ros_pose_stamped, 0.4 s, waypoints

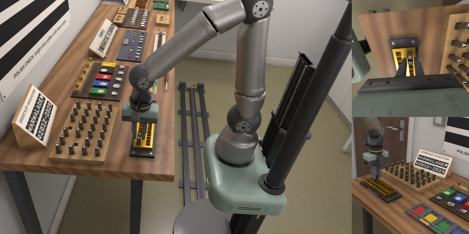R 395 51 49, 0 0 -100, 100 0 0, 19. Base. Camera 351 772 687, -8 -79 -60, -99 1 11
pose: {position: {x: 0.3945, y: 0.0509, z: 0.0492}, orientation: {x: 0.708, y: 0.706, z: 0.000, w: 0.001}}
gripper: {position: 0.0189}
base: {forward: 0.0000, left: 0.0000, turn_left: 0.000}

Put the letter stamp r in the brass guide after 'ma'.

pose: {position: {x: 0.3946, y: 0.0509, z: 0.0543}, orientation: {x: 0.708, y: 0.706, z: 0.000, w: 0.001}}
base: {forward: 0.0000, left: -0.0002, turn_left: 0.000}
